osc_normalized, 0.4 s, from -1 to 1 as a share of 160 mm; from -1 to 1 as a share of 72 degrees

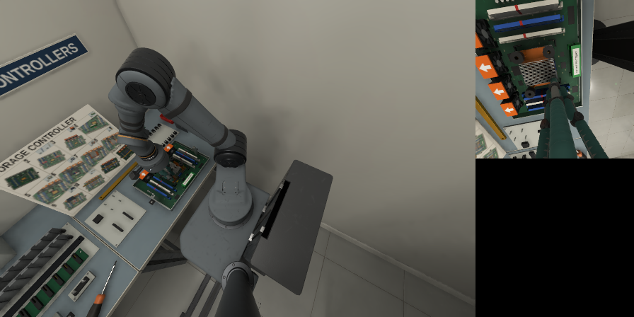R 401 -1 67, -1 0 -100, -83 -55 1, 20. Base. Camera -28 110 751, 25 -44 -86, -87 -49 0

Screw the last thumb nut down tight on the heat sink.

[-0.001, 0.002, -0.001, -0.010, 0.001, -0.662, 0.82, 0.000, 0.000, 0.000]
